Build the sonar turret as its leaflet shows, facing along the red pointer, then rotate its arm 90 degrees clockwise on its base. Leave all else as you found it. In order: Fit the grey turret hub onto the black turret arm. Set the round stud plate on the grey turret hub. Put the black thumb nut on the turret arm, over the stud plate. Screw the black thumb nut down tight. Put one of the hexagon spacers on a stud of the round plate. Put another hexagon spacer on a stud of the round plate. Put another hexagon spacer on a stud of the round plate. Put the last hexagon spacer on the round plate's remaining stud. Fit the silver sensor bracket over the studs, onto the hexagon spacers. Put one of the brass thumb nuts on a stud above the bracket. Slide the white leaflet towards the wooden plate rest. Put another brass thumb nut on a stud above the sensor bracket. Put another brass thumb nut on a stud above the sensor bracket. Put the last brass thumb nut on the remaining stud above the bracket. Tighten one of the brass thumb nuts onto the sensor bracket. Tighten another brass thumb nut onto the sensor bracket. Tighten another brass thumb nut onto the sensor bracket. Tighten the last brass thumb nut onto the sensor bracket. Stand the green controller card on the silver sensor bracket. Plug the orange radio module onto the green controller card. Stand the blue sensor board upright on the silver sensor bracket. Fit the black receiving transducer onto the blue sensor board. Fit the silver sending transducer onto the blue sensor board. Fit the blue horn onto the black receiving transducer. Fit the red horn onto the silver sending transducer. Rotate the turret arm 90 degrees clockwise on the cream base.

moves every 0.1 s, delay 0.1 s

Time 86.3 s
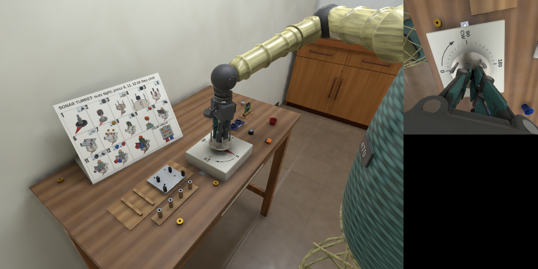C536 R517633432500600500474500596010e618546491

R499503499500552501500
R499503499499552500500e501506499
R499503499499553500500
R500504499500553500500
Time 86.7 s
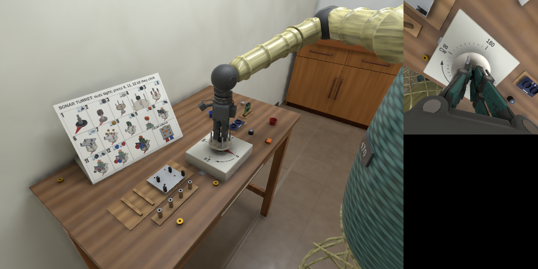C536 R517633432500600500539500592010e618547491

R500504499500553500500
R500504499500553500500e503505500
R500504499500553501500e502505499
R500504499500553501500e502506499
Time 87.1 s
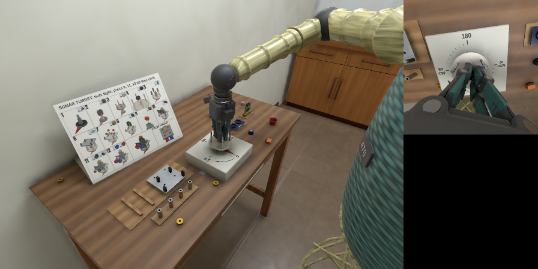C536 R517633432500600500596500529010e619548490

R500504499499553500500
R500504499499551500500
R500504499500535500500
R500504499500515500500
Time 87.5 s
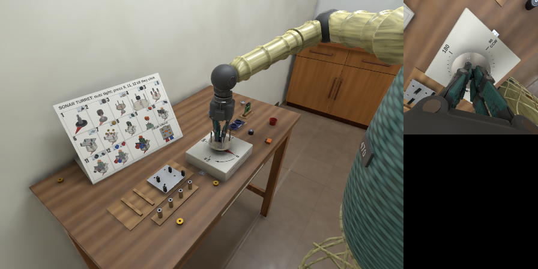C536 R517633432500600500591501457010e619549490

hold
hold
R500501499500503500500
R500499499500501500500
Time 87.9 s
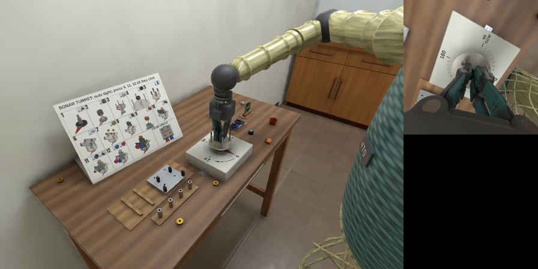C536 R517633432500600500588500452010e619549490

R500498499500482500500
R500498499500460500500e500499500
R500499499500450500500
R500500500500448500500
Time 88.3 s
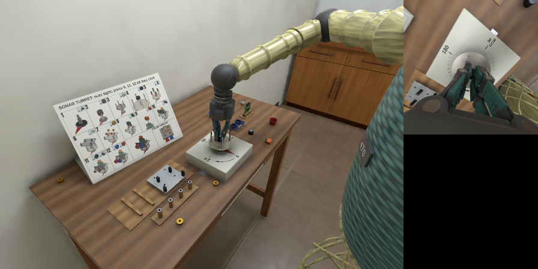C536 R517633432500600500599500487010e619548490

R499499500500448500500e499499500
R499499500501447500500
R500500499501447500500
R500500499500448500500
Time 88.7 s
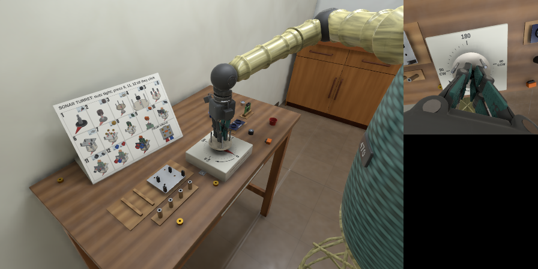C536 R517633432500600500585500553010e619548491

R500500499500448500500e501500500
R500500500500448500500
R501500499500447500500
R500499500500447500500
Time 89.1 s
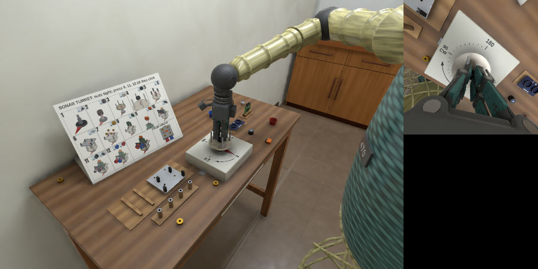C536 R517633432500600500523500597010e618547491

R500499499500448500500
R499499499501448500500e499500500
R500500499501448500500
R500500500500448499500
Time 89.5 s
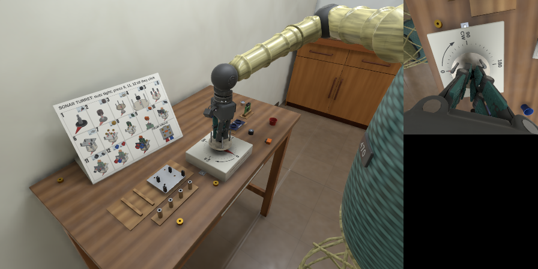C536 R517633432499600500439499579010e618545491

R500500500500447499500
R500500499500447500500e500499500
R500500499500448500500
R500499500500448500500
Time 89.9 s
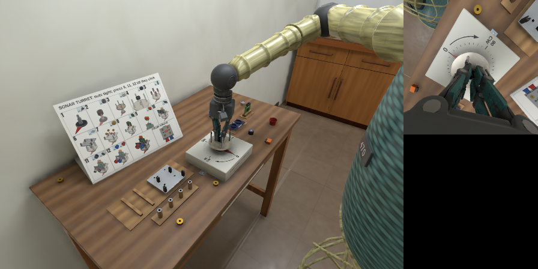C536 R517633432500600500402500522010e617544491

R500499500500447500500e500499500
R500500499500447500500
R500500499500448500500
R500499499501448500500
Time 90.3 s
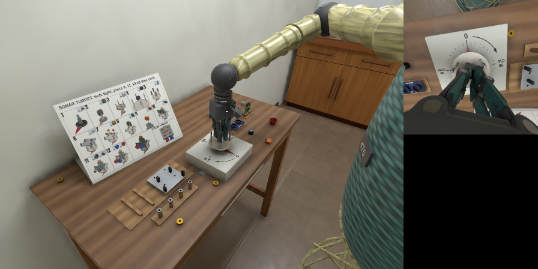C536 R517633432500600500416500446010e617543491

R500499500501448500500e499498500
R500500499500448500500
R500500500500448500500
R500502500500463500500
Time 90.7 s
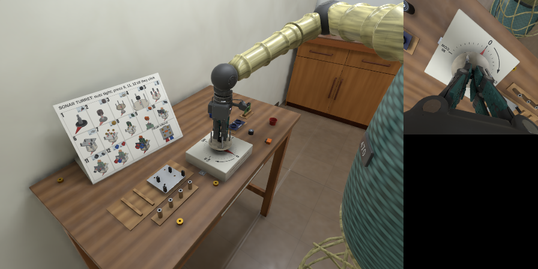C536 R517633432500600500478500402010e617542491

R499504499500485500500
R499503498500512500500e499507499
R500503499500536500500
R500503499500549500500
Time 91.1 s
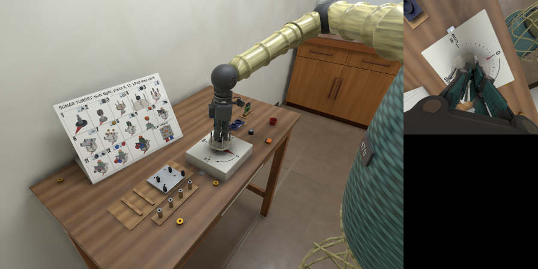C536 R517633432500600500496500400010e617542491

R500503499500552500500
R500503499500553500500e501504500
R500503499500553500500
R500503499500553500500
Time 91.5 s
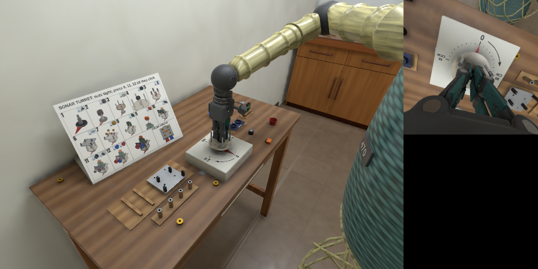C536 R517633432500600501435500424010e617543491

R500503499500553500500e502505500
R500503499499553500500
R500503499499553501500
R500503499500553500500
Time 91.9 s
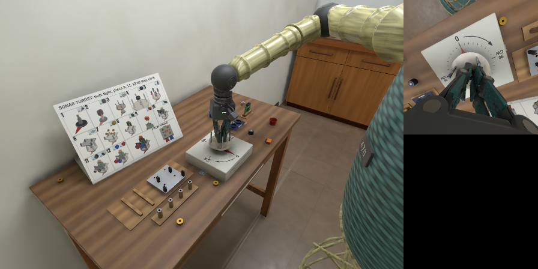C536 R517633432500600500400500501010e617544491

R499503499500552500500e500507499
R499503499500552500500
R500503499500553500500
R500503499500553500500
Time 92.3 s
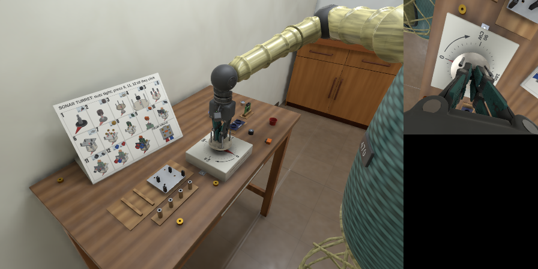C536 R517633432500600500422500563010e618545491

R500503499500553501500e503503500
R500503499500553501500
R500503499499553500500e502507499
R500503499499553500500
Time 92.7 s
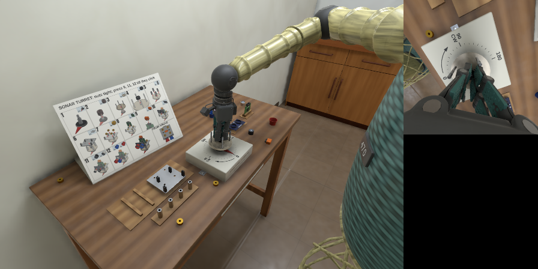C536 R517633432499600501489499599010e618546491

R500503499500553500500
R500503499500553500500
R500503499500553500500
R500503499500553500500e501507499
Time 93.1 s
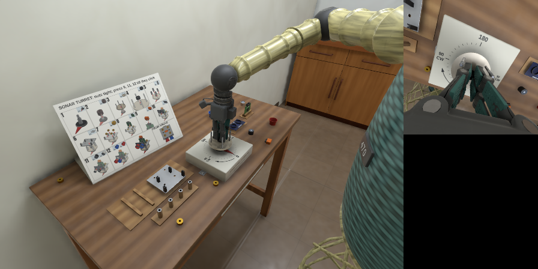C536 R517633432500600500562500579010e618547491

R500503499500553500500
R500503499500552501500
R500503499500552501500
R500503499499553500500e502505499
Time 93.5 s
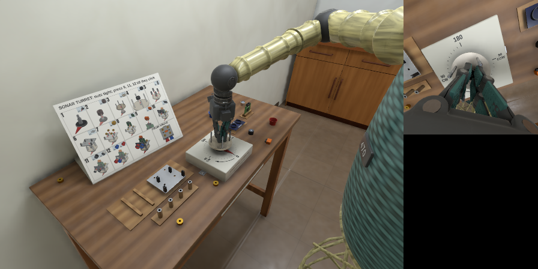C536 R517633432499600501600501504010e619549490

R499503499499548500500
R500503499500529500500
R500503499500511500500
hold
